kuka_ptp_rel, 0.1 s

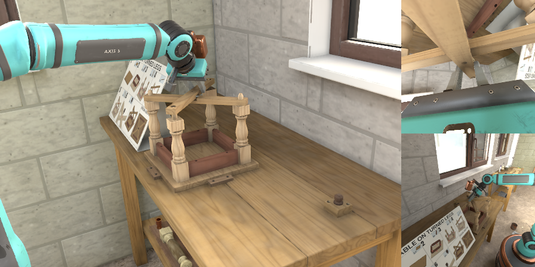R joints -28 -8 106 24 48 -37, 592 360 239, 37 54 -76, -82 57 0, 27. Base. Camera 333 -767 570, 21 90 -39, 97 -25 -7

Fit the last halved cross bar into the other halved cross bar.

GRIP(16.3)
